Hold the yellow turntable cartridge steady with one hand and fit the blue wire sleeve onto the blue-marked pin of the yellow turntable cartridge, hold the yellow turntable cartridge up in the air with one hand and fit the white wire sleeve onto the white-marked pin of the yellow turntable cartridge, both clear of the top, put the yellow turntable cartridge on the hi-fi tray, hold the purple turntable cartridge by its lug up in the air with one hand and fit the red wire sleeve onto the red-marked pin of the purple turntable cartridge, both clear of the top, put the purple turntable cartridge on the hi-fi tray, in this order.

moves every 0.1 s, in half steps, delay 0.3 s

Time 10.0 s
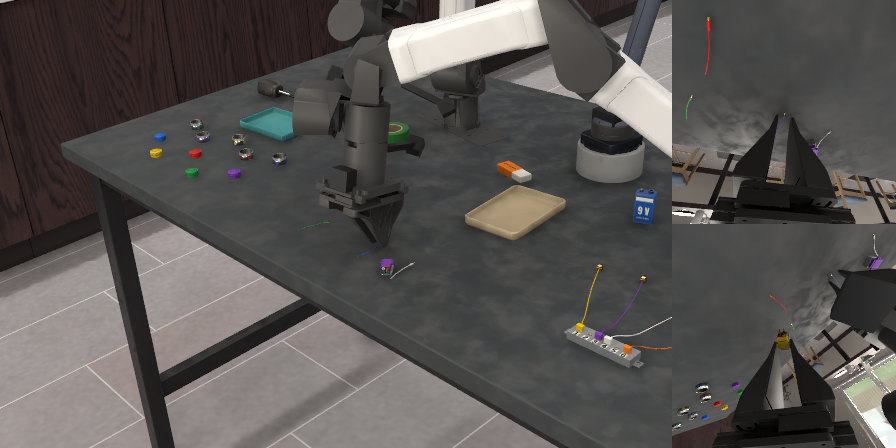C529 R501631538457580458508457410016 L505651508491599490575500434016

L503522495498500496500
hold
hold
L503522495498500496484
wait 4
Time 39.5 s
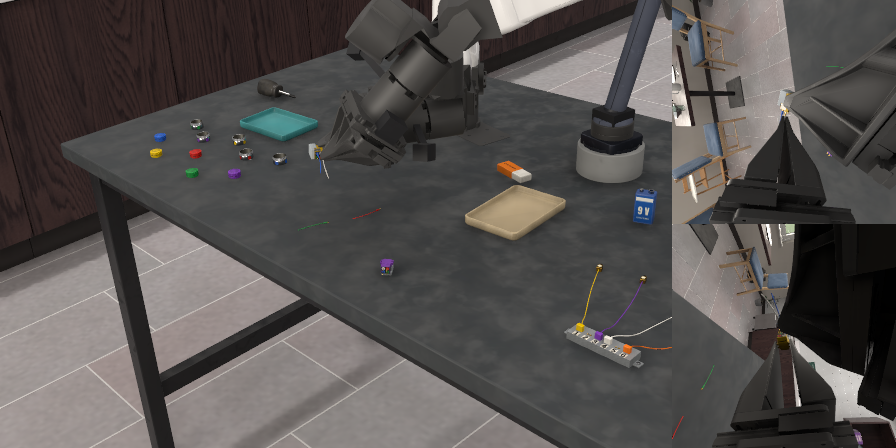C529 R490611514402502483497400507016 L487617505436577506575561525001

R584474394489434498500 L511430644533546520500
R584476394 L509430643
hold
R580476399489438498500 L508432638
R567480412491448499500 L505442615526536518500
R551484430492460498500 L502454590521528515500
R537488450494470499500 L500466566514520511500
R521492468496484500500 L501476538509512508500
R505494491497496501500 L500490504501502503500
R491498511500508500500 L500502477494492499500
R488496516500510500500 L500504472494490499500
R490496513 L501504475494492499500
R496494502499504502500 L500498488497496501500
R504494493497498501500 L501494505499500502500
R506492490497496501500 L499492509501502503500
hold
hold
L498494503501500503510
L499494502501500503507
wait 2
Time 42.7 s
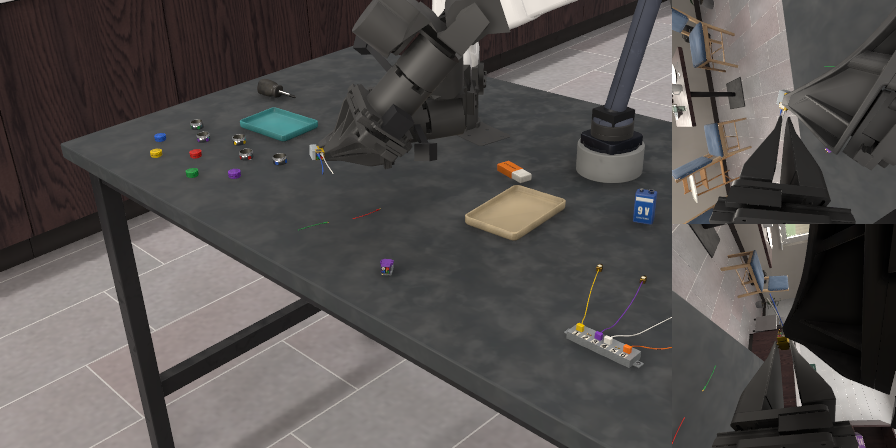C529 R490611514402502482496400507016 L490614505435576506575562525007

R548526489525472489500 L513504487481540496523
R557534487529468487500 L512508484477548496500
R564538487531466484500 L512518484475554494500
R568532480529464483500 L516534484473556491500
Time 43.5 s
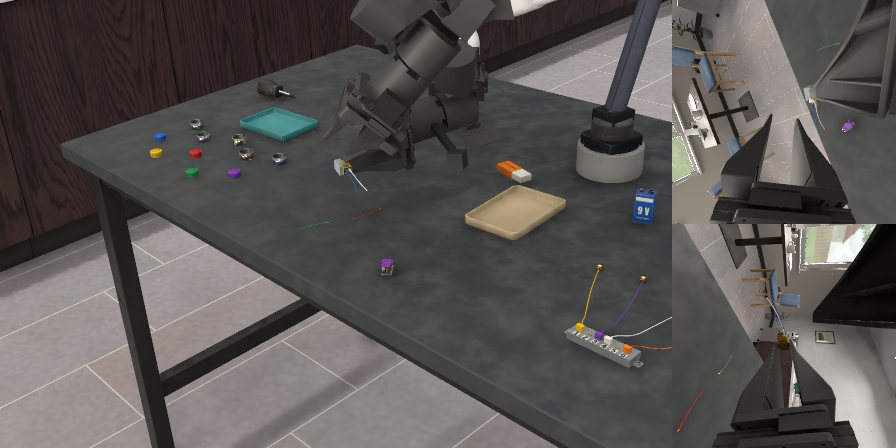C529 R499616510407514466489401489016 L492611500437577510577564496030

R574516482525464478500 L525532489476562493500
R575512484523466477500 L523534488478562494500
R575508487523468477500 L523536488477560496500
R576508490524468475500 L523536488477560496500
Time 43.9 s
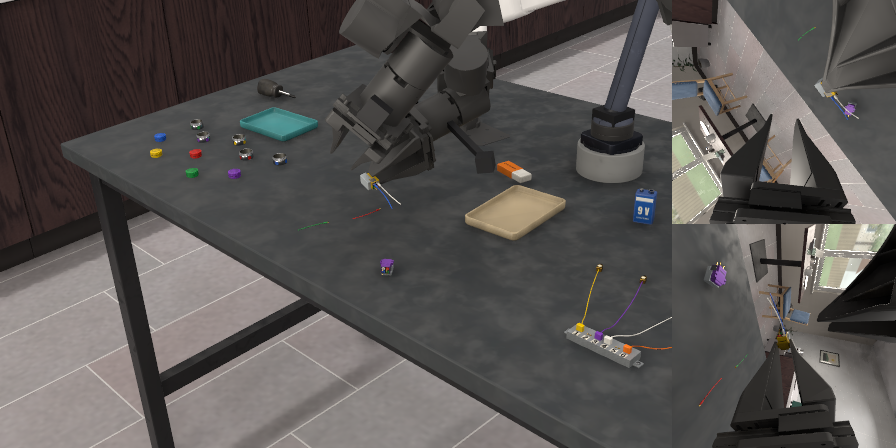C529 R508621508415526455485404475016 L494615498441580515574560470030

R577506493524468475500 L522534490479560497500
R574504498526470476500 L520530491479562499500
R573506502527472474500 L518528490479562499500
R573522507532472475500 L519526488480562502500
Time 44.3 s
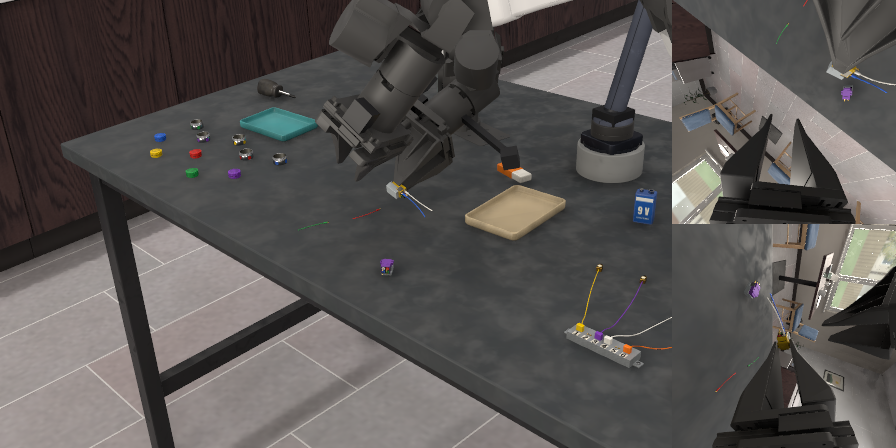C529 R517624506424539448481410461016 L496618496446582519564555447030

R573536511536474475500 L518526490480560502500
R572538516539474474500 L516526496482562503500
R570534516536478475500 L515524502482560503500
R557526513528482480500 L511520504486550503500
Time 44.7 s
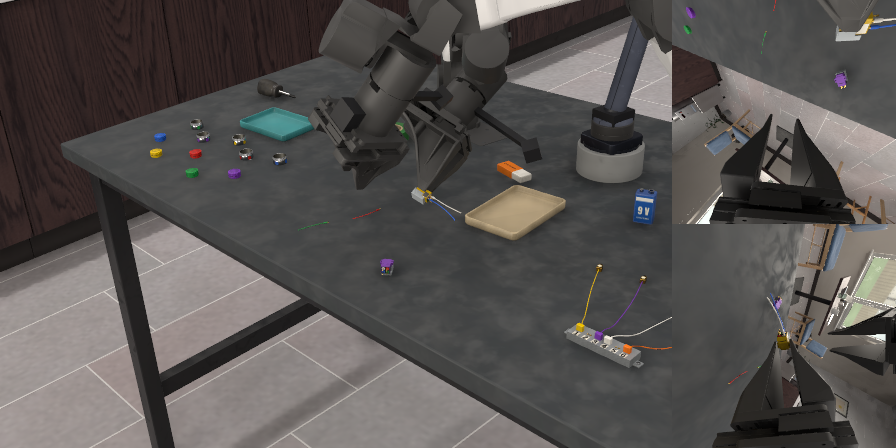C529 R525626506435553445478418447016 L497620495449583524547550427030

hold
hold
hold
R530518509517490491500 L506514506496524500500
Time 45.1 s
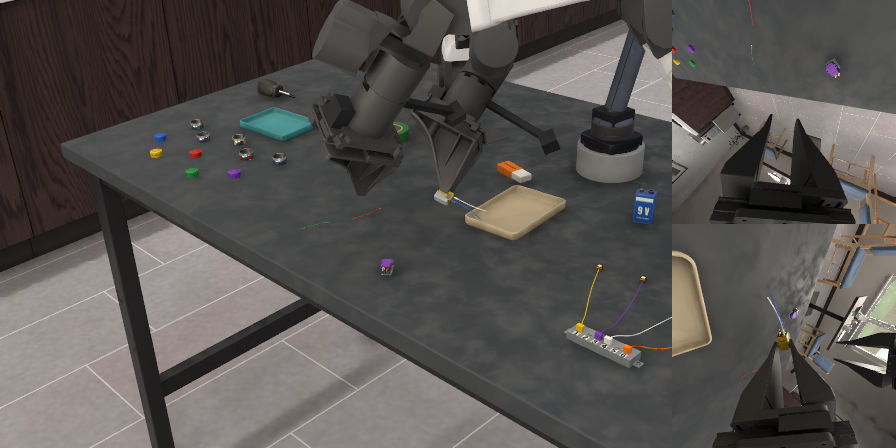C529 R532629507445564447477427436016 L498621494452583527527543414030

R542518511524484487500 L505514508492534502500
R553518516531480484500 L503514507487546506500
R559520519534478478500 L503516507484554507500
R561524527537478478500 L505516508483558509500
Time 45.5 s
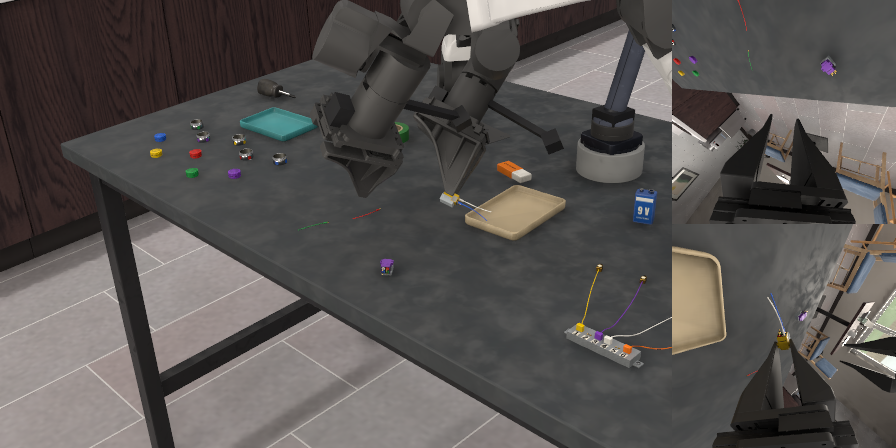C529 R534631509448568449477431431016 L499622494453584528520541411030

R560530536539480477500 L508516510481560508500
R561532542542480476500 L510516511480562509500
R559532545542482476500 L510516511480562509500
R552528545542484474500 L510518511480562509500
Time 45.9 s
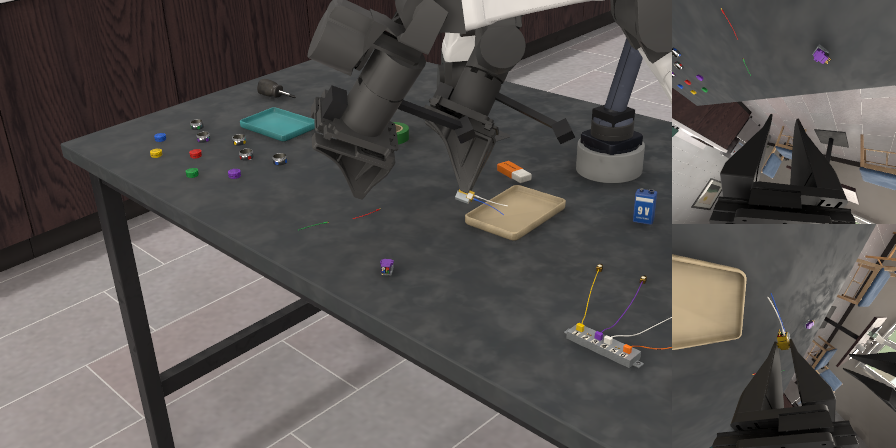C529 R540631510457577453477440423016 L499622493454584530500534406030

R544526547542488474500 L508518510480562509500
R543526549542490474500 L507522504477560507500
R543526549540492473500 L508524498472558504500
R544524547540496473500 L508526498472558504500
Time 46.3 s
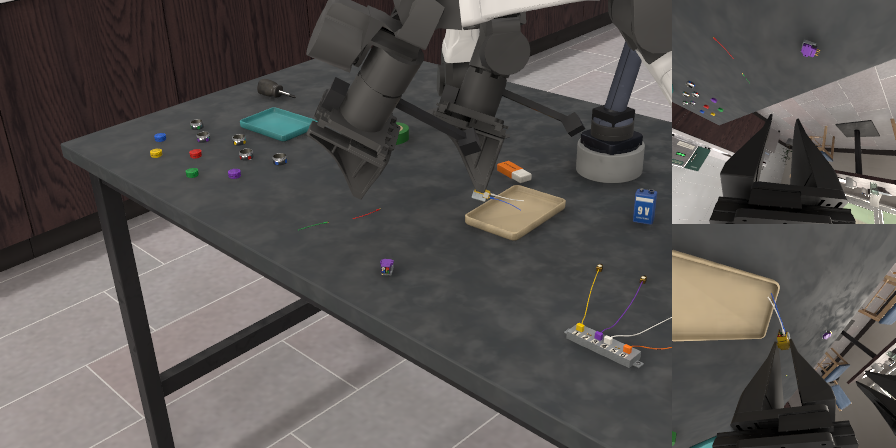C529 R546634514470588464477457413016 L499622493457584533472522406030

R544522547539500470500 L511526497471558501500
R543520545539502470500 L514528499472560500500
R543518545537504469500 L516532500473560498500
R542520546539506470500 L527544502474560493500
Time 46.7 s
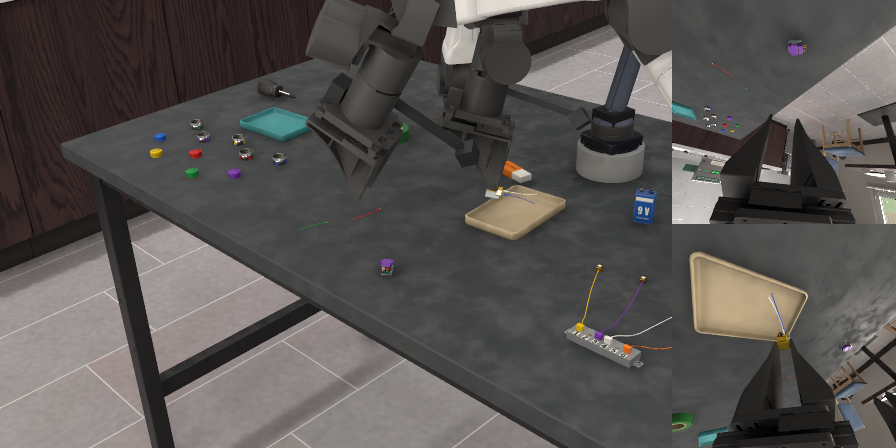C529 R551636519480595478476473407016 L500623493461586533450511414030

R539520544538506472500 L537554504475558487500
R533518538534508474500 L538554502478554487500
R527514533530508478500 L539556500480548483500
R521508524523508481500 L536554498484538484500
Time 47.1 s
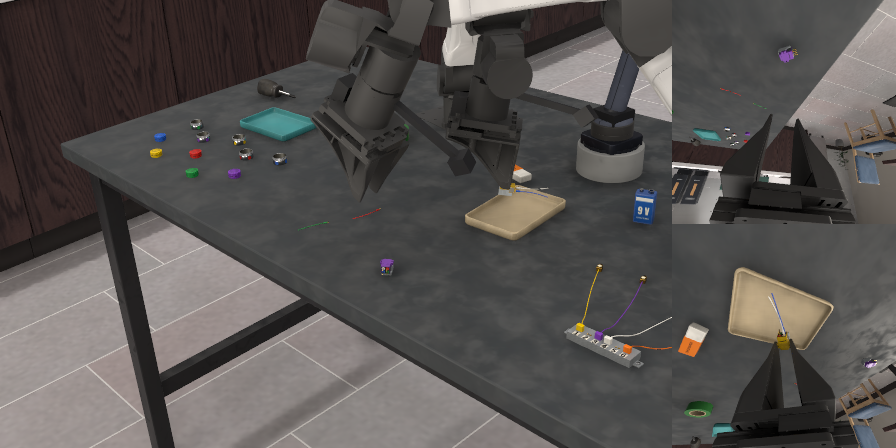C529 R556638524490599490474488404016 L501625494467588534432503426030

R513506517518508485500 L532550498487528483500
L527544498490520485500
L521536496491514488500
R503500499505504496500 L513520498495508492500
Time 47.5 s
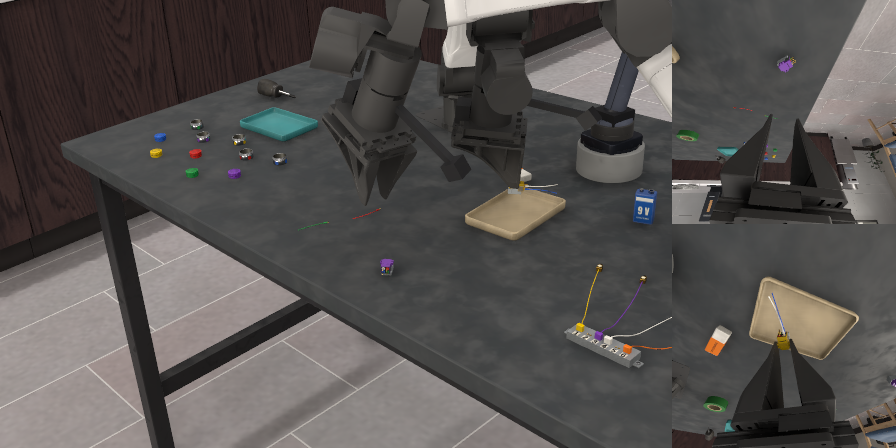C529 R560640528499600503472502404016 L504627494474591533419499441030

R502498497501502498500 L505506499497504498500
R500498496498500499500 L504504498498502499500
hold
L504504498
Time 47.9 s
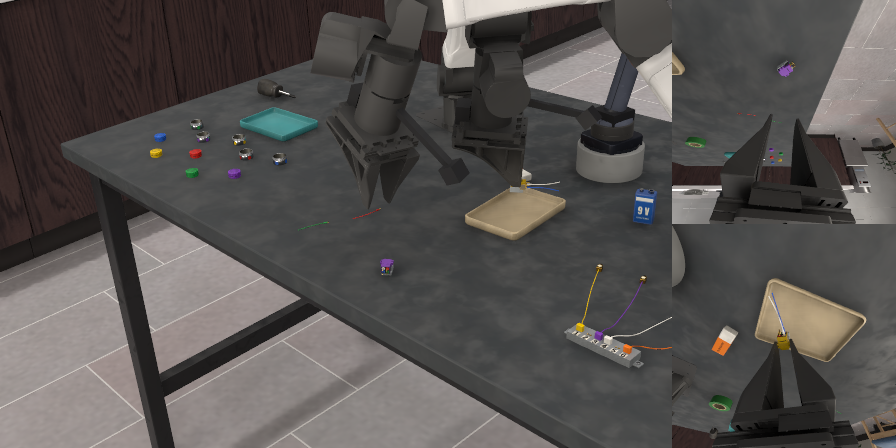C529 R560640529501600505472505404016 L505628494476591533417498445030

hold
R499502497
R499520497500500496500
R499540497501498494500
R499552497
R498560499
R499556497
R500546496
R501532494
R500524496
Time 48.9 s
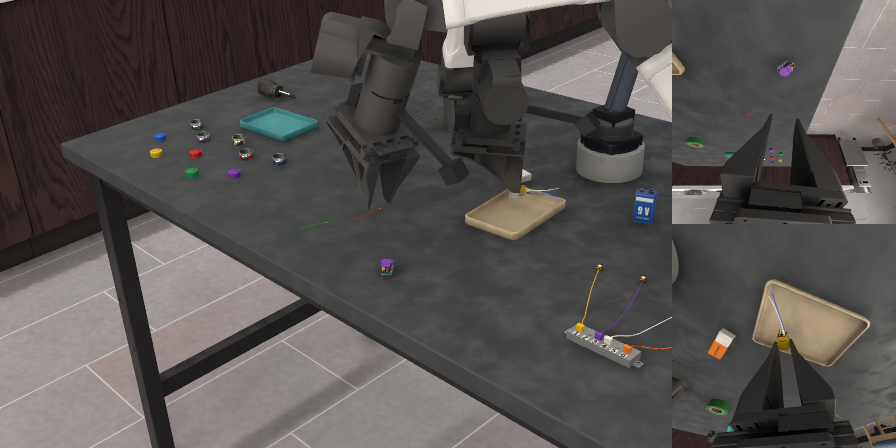C529 R560644529502600505472505404016 L505628494476591533417498445030

R500516493498500499500
R499506490497502501500
hold
R499506490
hold
R499506490
R499506490497502501510
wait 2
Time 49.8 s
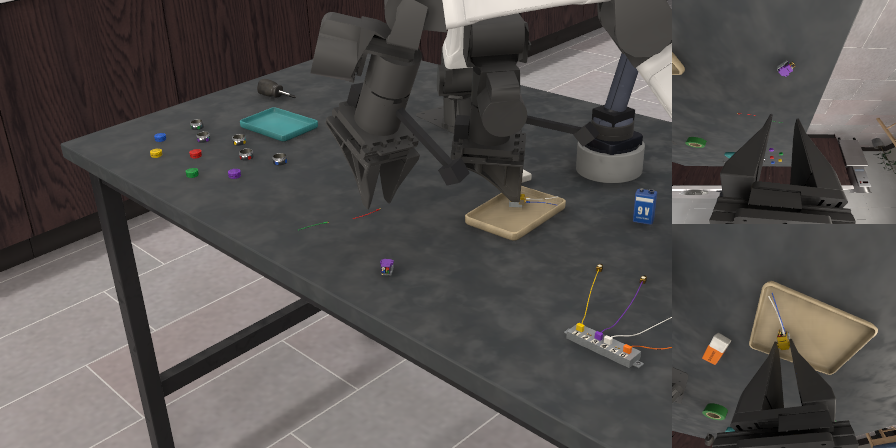C529 R560647529502600505473506404016 L505628494476591533417498445030

hold
R493478491495500501500 L501498498500502500500
R489454491493498503500 L499498497499500502500
R485432493492496505500 L503510490498502496500
R478418498490494505500 L507526481493504491500
R455426508487486506500 L508538475490514489500
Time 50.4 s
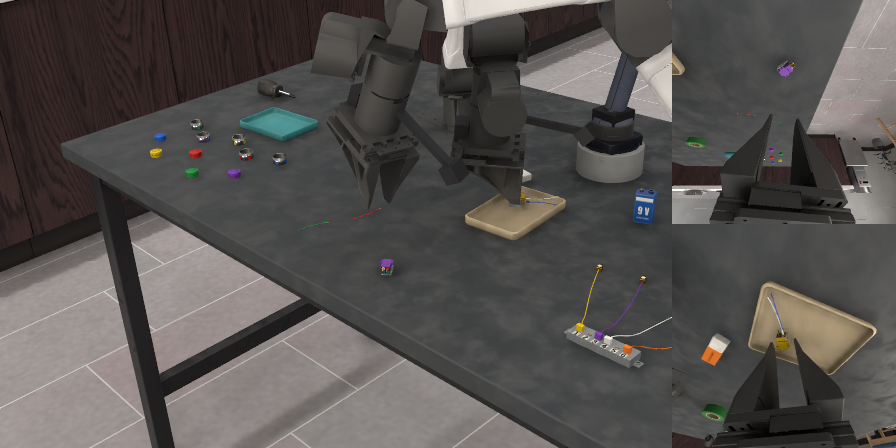C529 R560646529502600505473505404026 L505628494476591533417498445030

R429446525485478510500 L509548473487524490500
R401462536483468513500 L509556477483536490500
R383476547482460517490 L506558483480546490500
R380484549482452522500 L509558485478552489500
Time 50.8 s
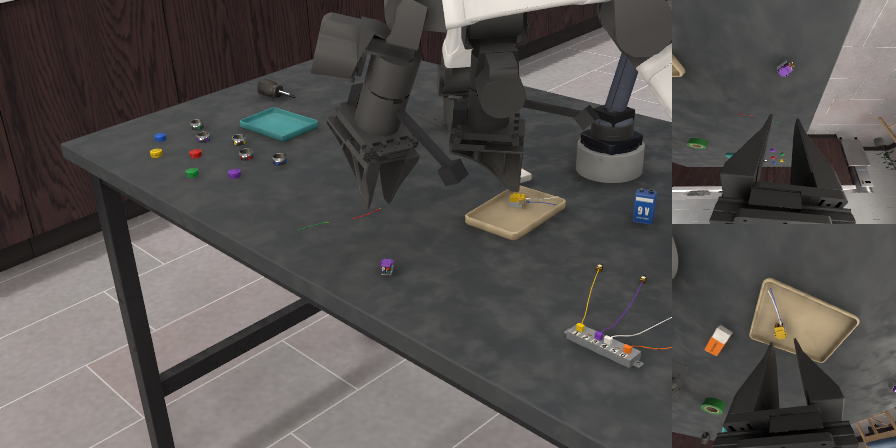C529 R557638528501600500476500403026 L505629493477592533415498448030

R383482539478446524500 L513556487477554488500
R389482529476442525500 L515550486477556488500
R396482522476440525500 L515540490476558490500
R403484514477438523500 L514534492474558489500
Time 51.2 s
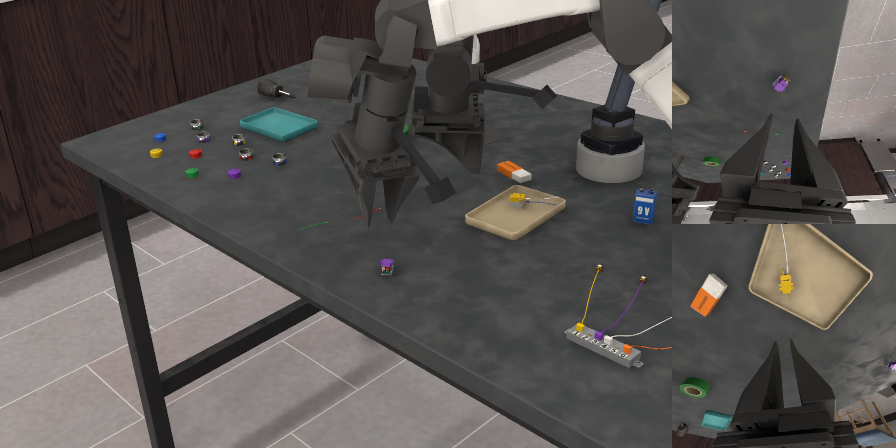C529 R542636535496600496487495401016 L505635492485594530408497462030

R410490509479436520500 L513530494474558489500
R413506508484436519500 L510530495475558487500
R414520511489438514500 L509530496475556487500
R421526511492442514500 L508528498475552487500
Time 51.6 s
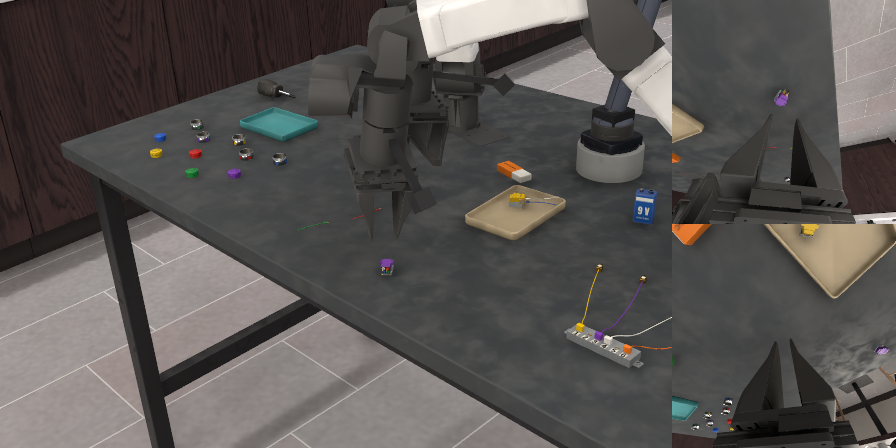C529 R526634539489598484514486402016 L507639491494597523401497487030

R429526509493448512500 L507528500477546488500
R449526504497458510500 L504526500481536489500
R466524503499466506500 L503524499485528491500
R481522500
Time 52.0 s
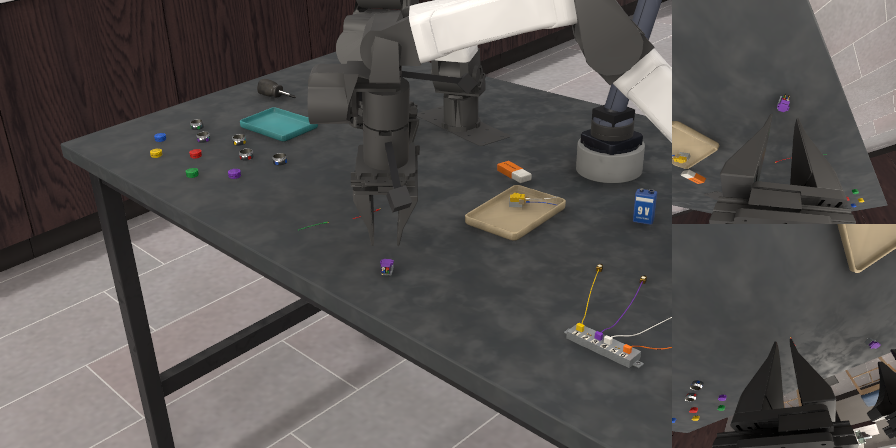C529 R514635541486596477536483408016 L507642491502599515400500509030

R491516499 L500514496
R497508498498490499500 L499506497495506497500
R498498496497496501500 L498500499498502499500
L497500501
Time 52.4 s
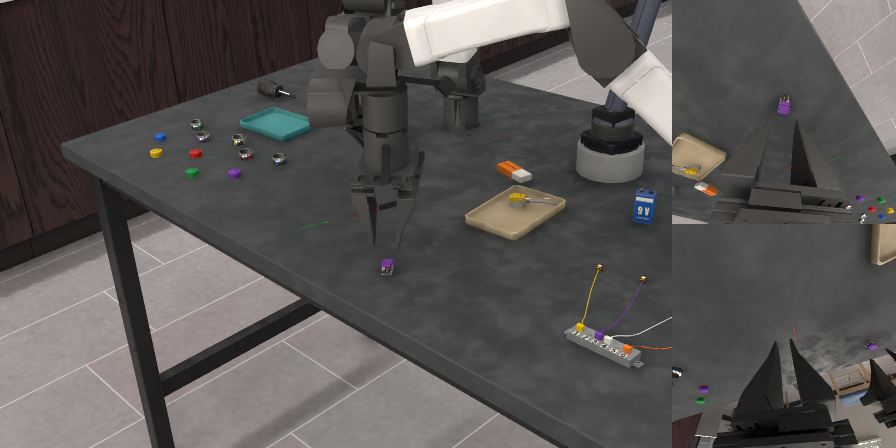C529 R510636541485595474548484414016 L507643492504599510402502518030

R498498496
L498500499498502499500
L500502500
hold
hold
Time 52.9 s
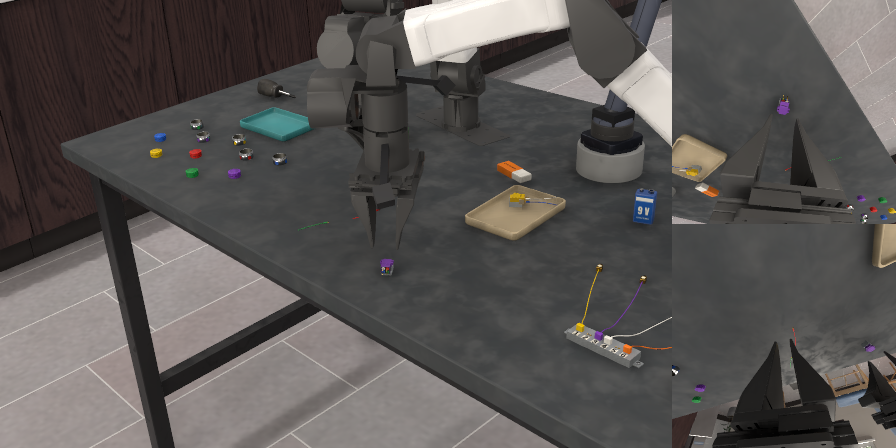C529 R510636541485595474549484414016 L507643491504599510402502519030

L502524501
L501544503499500495500
L503558502
L503566502
L504568500
L500564500
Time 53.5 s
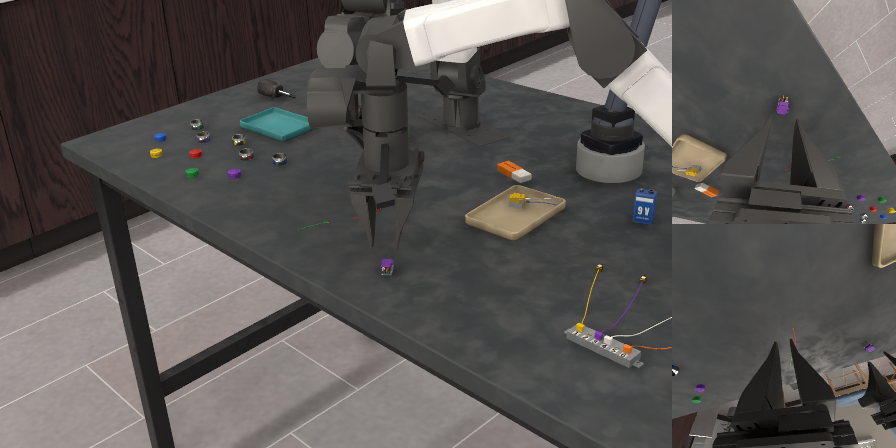C529 R510636541485595474549484414016 L507644492504599510402502518030

L497552501499500497500
L495538501
L493520500500500500500
L494504499499500502500
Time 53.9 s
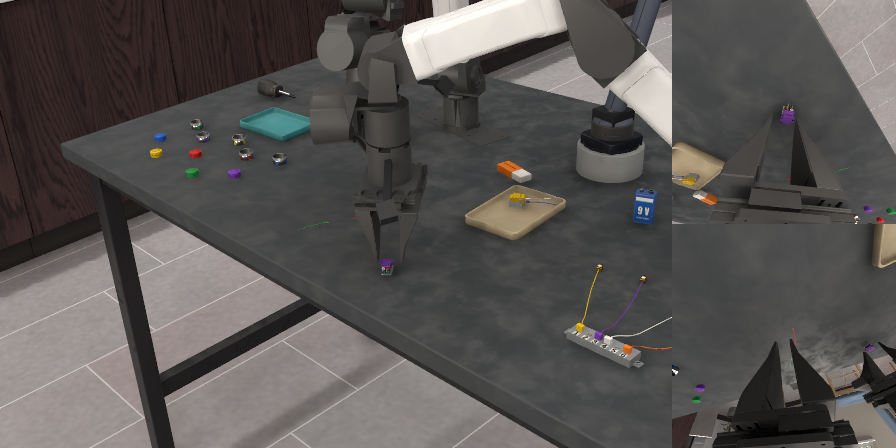C529 R510636541485595474549484414016 L508649491506599510402504518030

L494500499
hold
hold
L495502501499500502484
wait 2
L496502500499500502495
hold
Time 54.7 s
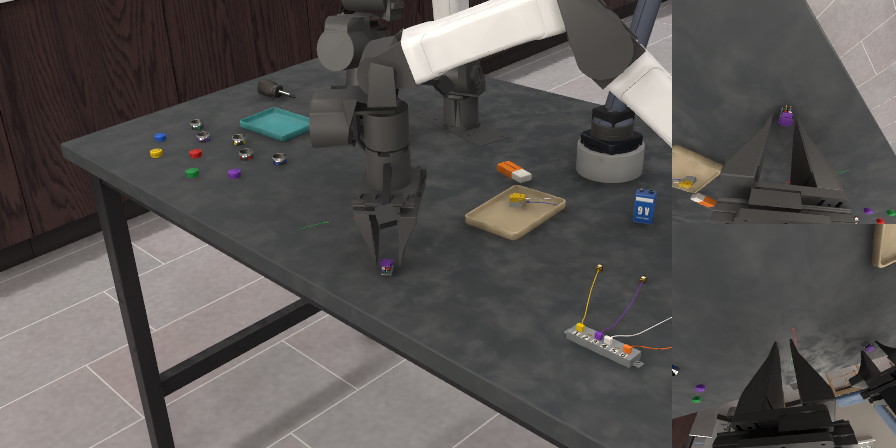C529 R510636541485595474549484414016 L508650491505599510402503518016

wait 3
R498498496 L494468494500500504500
R496496495 L492438490500498507500
R491498488498498503500 L494418494505496508500
R485500479498496508500 L497408501507492509500
R482502475498494508500 L506422501509484508500
R480506472 L516440500512474507500
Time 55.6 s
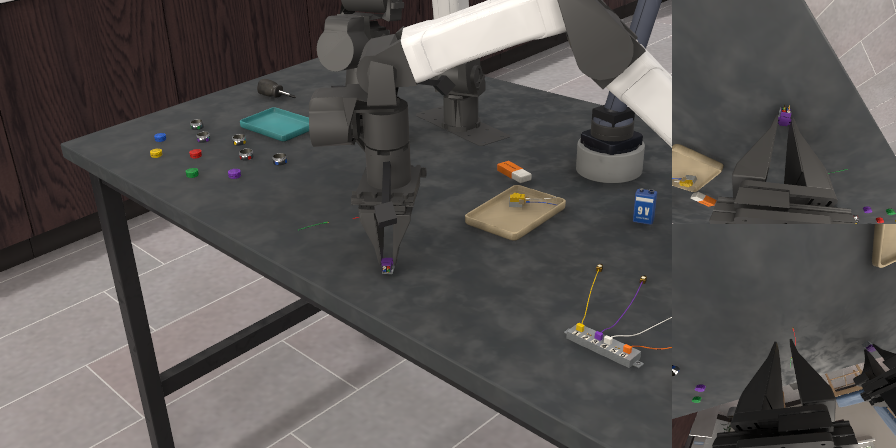C529 R510636541485595474549484414016 L507647491504599510402502518016

R477510468500494507500 L522450499515464509500
R477514468 L527458498519456511500
R478516466502494508500 L527466498522450511500
R479518464502492508500 L518470501523446516500
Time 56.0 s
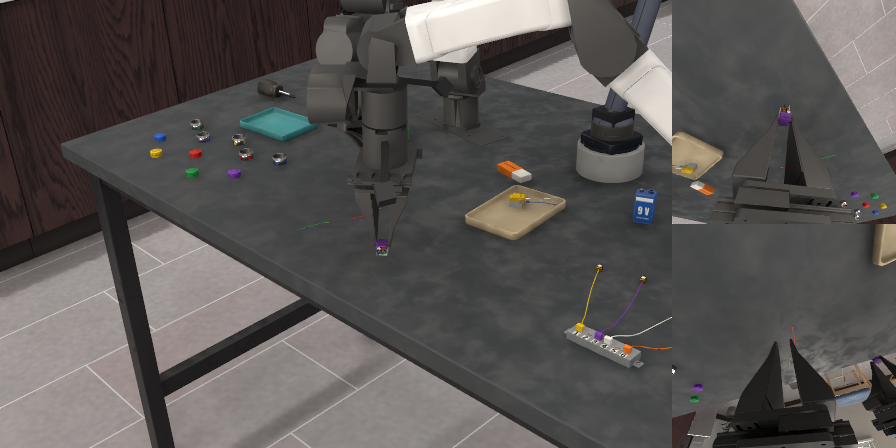C529 R509637540485595474550485415016 L507641491501599513401499512016

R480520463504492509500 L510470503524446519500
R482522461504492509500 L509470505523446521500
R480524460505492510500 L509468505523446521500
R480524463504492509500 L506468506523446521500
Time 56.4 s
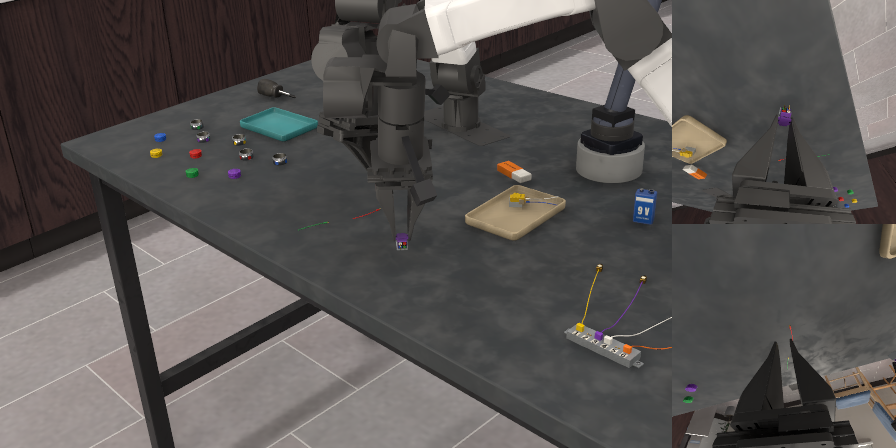C529 R508639538485596476551487415016 L513639490498598518400499494016

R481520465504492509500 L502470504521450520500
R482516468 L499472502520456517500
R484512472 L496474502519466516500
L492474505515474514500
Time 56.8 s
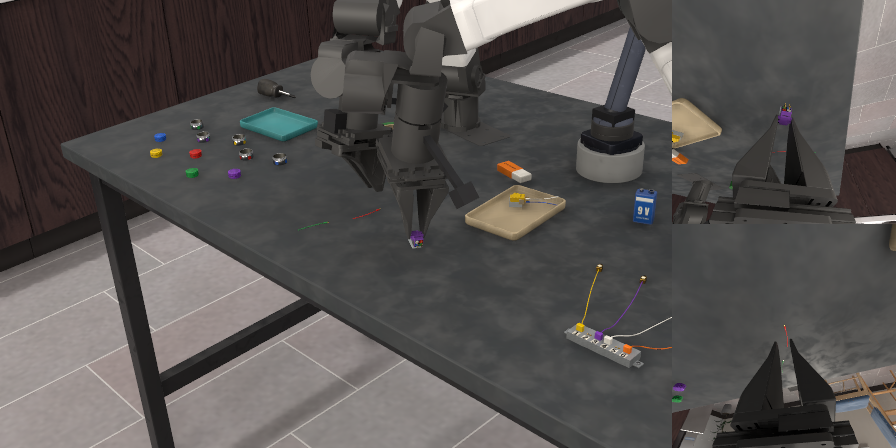C529 R506642534484596478554490416016 L517638490490597524404496472016

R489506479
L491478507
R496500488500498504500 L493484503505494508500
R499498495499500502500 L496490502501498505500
